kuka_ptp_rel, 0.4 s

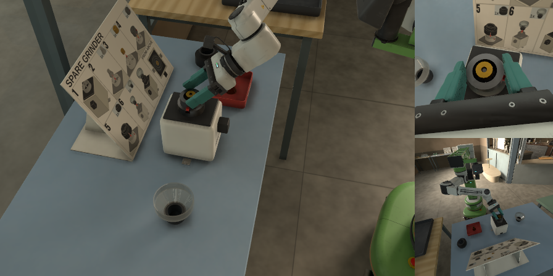R joints 13 103 -96 101 -127 54 71, 847 375 201, 64 46 -62, 59 -81 0, 57. Torso joints 311. Camera 424 1096 981, 30 -58 -75, -89 -46 0

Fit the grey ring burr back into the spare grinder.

PTP_REL {A1 -0.04, A2 -0.90, A3 -0.43, A4 0.64, A5 -2.33, A6 0.28, A7 1.24}
GRIP(46.5)
